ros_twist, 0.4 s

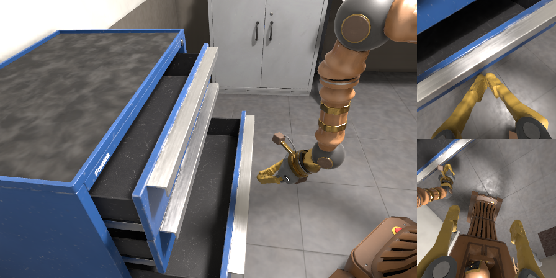R 426 63 996, 0 0 -100, 0 -100 0, 100. L 493 353 541, 64 30 -71, 42 -91 0, 0. Camera 116 772 1137, 65 -42 -63, -58 -81 -6

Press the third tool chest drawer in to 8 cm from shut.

right_twist: {linear: {x: 0.000, y: 0.000, z: 0.000}, angular: {x: 0.00, y: 0.00, z: 0.00}}
right_gripper: {position: 0.100}
left_twist: {linear: {x: 0.046, y: 0.049, z: -0.003}, angular: {x: 0.00, y: 0.00, z: 0.00}}
left_gripper: {position: 0.000}
